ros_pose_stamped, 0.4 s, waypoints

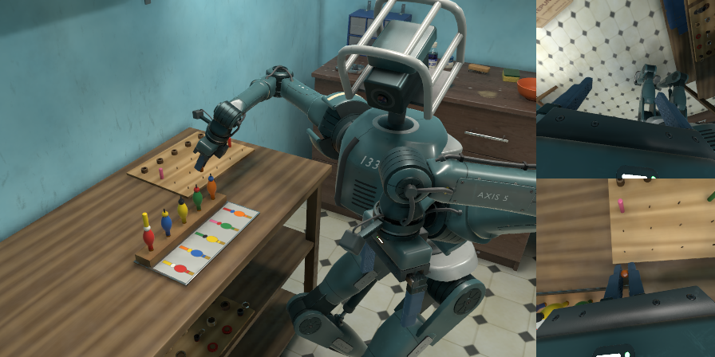R 409 -404 106, 36 -35 -86, -70 -72 0, 11. L 270 379 281, 0 0 -100, 0 -100 0, 110. Base. Camera 611 828 822, -27 -80 -53, -94 33 -2
right_pose: {position: {x: 0.4087, y: -0.4036, z: 0.1060}, orientation: {x: 0.894, y: -0.364, z: 0.241, w: 0.098}}
right_gripper: {position: 0.0110}
left_pose: {position: {x: 0.2701, y: 0.3787, z: 0.2812}, orientation: {x: -1.000, y: -0.001, z: -0.001, w: 0.000}}
left_gripper: {position: 0.1100}
base: {forward: 0.0000, left: 0.0000, turn_left: 0.000}

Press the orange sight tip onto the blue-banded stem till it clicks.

right_pose: {position: {x: 0.4805, y: -0.2835, z: 0.1525}, orientation: {x: 0.917, y: -0.301, z: 0.247, w: 0.081}}
right_gripper: {position: 0.0000}
left_pose: {position: {x: 0.2701, y: 0.3788, z: 0.2811}, orientation: {x: -1.000, y: -0.001, z: -0.001, w: 0.000}}
base: {forward: -0.0002, left: -0.0001, turn_left: 0.000}
